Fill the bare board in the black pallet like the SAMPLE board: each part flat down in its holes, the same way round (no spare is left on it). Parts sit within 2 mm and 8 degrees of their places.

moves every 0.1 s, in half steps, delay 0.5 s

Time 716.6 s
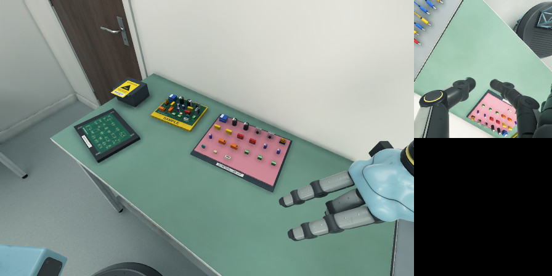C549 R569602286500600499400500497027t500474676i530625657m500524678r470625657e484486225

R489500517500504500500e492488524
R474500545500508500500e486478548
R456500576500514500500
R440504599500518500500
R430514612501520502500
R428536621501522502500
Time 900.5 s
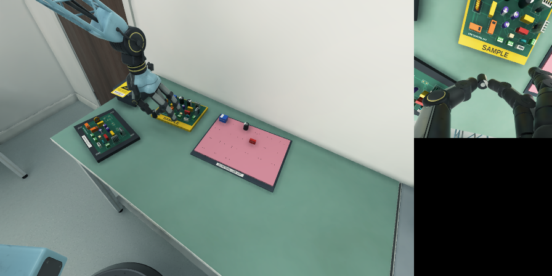C549 R444641408510600498595490472017t500478675i530594676m500519678r470595676e385494342

R424528497500562500500
R447544496500542500500
R475556497498520501500
R494548499498506501500
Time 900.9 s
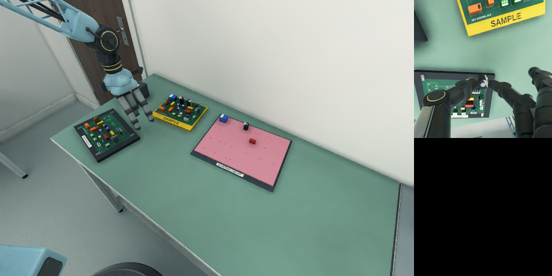C549 R422641407507600494563491423017t500478675i530594676m500519678r470595676e364498340

R500530500
R499512498
hold
hold
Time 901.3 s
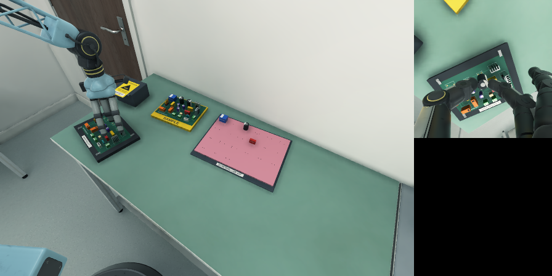C549 R405647406504600491522490403017t500478675i530594676m500519678r470595676e351505339

hold
hold
R501500502
R499500503501498502500
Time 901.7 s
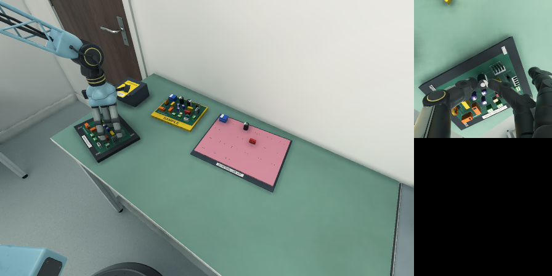C549 R404654405503599490520490403017t500478675i530594676m500519678r470595676e351509342

R498504501
R500506500
R500506500
R498506501
R500506500
